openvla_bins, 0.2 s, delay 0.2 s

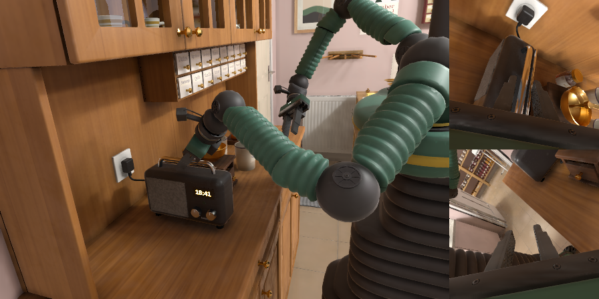R 223 -57 1078, -26 78 -58, -56 37 74, 34. L -110 28 886, -46 47 76, 36 -68 64, 28. Base. Camera 1353, -6 -94 -33

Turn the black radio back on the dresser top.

128 128 128 128 128 128 79 136 119 119 128 128 128 64 128 128 128
